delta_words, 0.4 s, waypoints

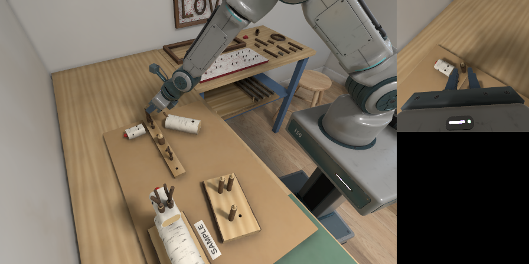R -170 502 603, -62 74 26, 39 0 92, 22. Camera 619, 0 72 69, 100 -1 0

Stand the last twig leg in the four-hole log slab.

R left 23 down 28 away 10 tipaway 0
